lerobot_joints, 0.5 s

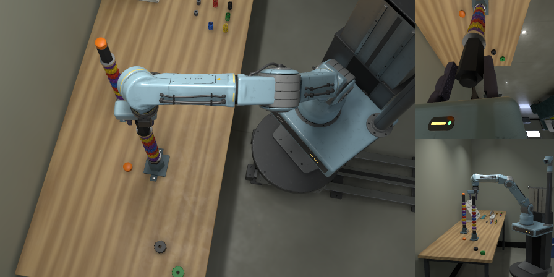R joints -7 40 -52 62 -113 -110 125, 613 -176 1125, 1 1 -100, -80 60 0, 47. Torso joints 477. Base. Camera 760 268 2211, -21 -27 -94, -80 60 1
{"j1.pos": -7.0, "j2.pos": 40.4, "j3.pos": -52.4, "j4.pos": 62.3, "j5.pos": -113.2, "j6.pos": -109.7, "j7.pos": 124.9, "grip.pos": 65, "t1.pos": 477.3, "forward.pos": 0.0, "left.pos": 0.0, "turn_left.pos": 0.0}

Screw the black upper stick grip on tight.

{"j1.pos": -1.5, "j2.pos": 38.6, "j3.pos": -43.7, "j4.pos": 61.2, "j5.pos": -119.8, "j6.pos": -107.7, "j7.pos": 68.6, "grip.pos": 65, "t1.pos": 477.4, "forward.pos": -0.2, "left.pos": 0.2, "turn_left.pos": 0.0}
